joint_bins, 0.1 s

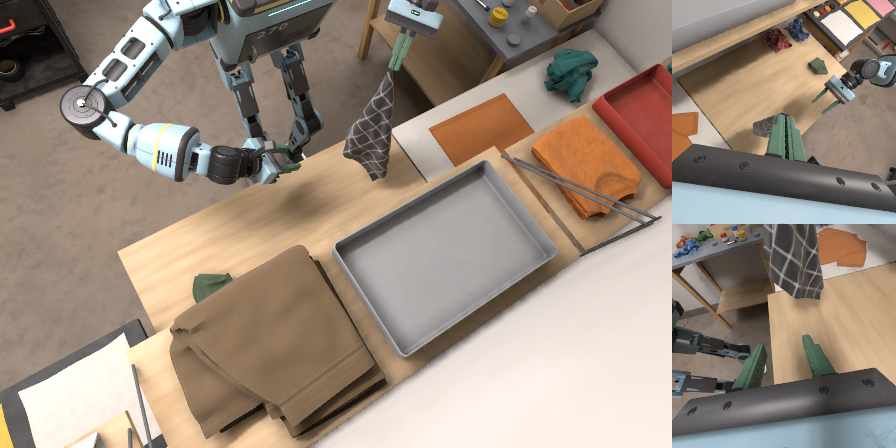R joints 96 69 -82 115 129 -50 -65, 432 -178 958, -1 83 -56, 100 1 -1, 50. L joints 153 42 -93 112 111 -61 24, 469 61 1230, 39 -54 -75, -78 -62 4, 1. Torso joints 421. Base. Camera 926 -465 1988, -25 27 -93, 52 85 10

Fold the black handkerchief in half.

128 127 128 128 127 129 128 117 128 124 130 129 118 122 148 3 128 128 128 128
